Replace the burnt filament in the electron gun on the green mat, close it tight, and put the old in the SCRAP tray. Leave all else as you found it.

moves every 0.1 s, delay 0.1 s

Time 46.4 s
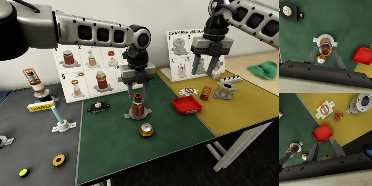C536 R560557355500600500600500490046e587522291 L498576344500600500596500529045e438509307 E505537

hold
L500498500
L500491500
L500483500500500500490
L498477499
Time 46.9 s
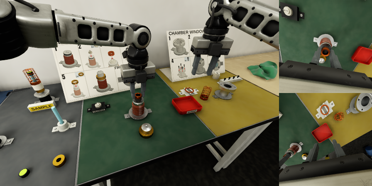C536 R560557355500600500600500490046e587522291 L498575344500600500596500529028e438508306 E505537

L493476498
L484484496
L475493494
L465500492e467495491
L458504491e462496488
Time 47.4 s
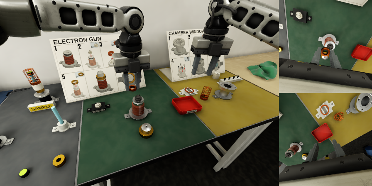C536 R560557355500600500600500490046e587522291 L491565343500600500596500529028e430504304 E505537

L458509490e462501488
L464515492e468506490
L475526495e479511495
L485536497e488514500
L494543498e496516505
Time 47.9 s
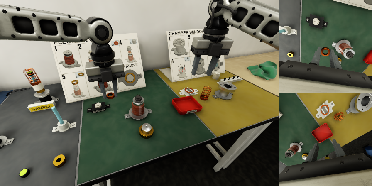C536 R560557355500600500600500490046e587522291 L472573339500600500596500529028e413506299 E505537

L499546499
L500543500
L500535500
L500524500
L500515500
